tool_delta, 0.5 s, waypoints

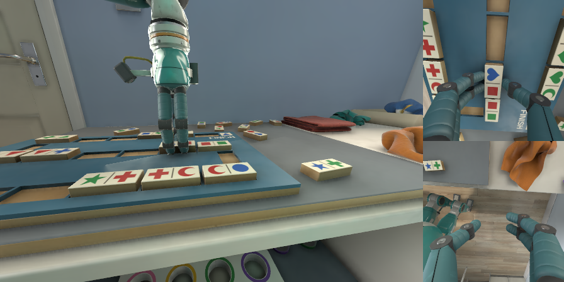R 411 -90 114, 0 100 -1, 96 0 27, 44, tips 0 -31 146, 12 30 146, -12 30 147. L -63 79 252, 1 100 -2, -16 2 99, 28, tips 0 22 145, 12 -23 147, -12 -23 147. Base. Head 6 17. Camera 127, 0 30 96, 100 0 0

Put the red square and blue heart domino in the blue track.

R499501500500500499499t500500500i500501500m500500500 L498499488500500500519t500510500i500492500m500492500 B499500500 E500500
